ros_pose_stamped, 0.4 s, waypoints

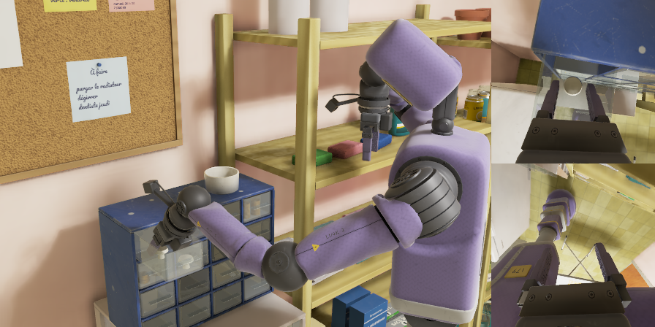R 184 -196 421, 0 0 -100, 0 -100 0, 68. L 541 130 261, 60 -26 -75, -40 -92 0, 42. Camera -44 994 779, 39 -87 -31, -91 -41 -1
right_pose: {position: {x: 0.1840, y: -0.1964, z: 0.4215}, orientation: {x: 1.000, y: 0.001, z: -0.001, w: 0.000}}
right_gripper: {position: 0.0680}
left_pose: {position: {x: 0.5408, y: 0.1299, z: 0.2614}, orientation: {x: 0.917, y: -0.192, z: 0.343, w: 0.070}}
left_gripper: {position: 0.0423}

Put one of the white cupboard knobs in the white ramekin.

right_pose: {position: {x: 0.1840, y: -0.1963, z: 0.4215}, orientation: {x: 1.000, y: 0.000, z: -0.001, w: 0.000}}
left_pose: {position: {x: 0.5449, y: 0.1285, z: 0.2509}, orientation: {x: 0.917, y: -0.192, z: 0.343, w: 0.070}}
